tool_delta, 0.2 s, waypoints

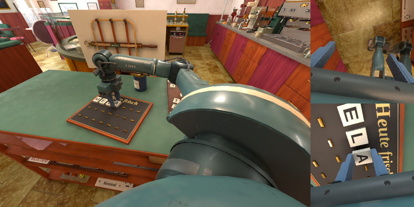R -199 367 453, 0 100 0, 36 0 93, 36. L -430 221 -211, 0 100 0, 57 0 82, 110. Base. Head -55 40. Camera 411, 0 64 77, 100 0 0

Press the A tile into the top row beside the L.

R500500509500500500490 B499500500
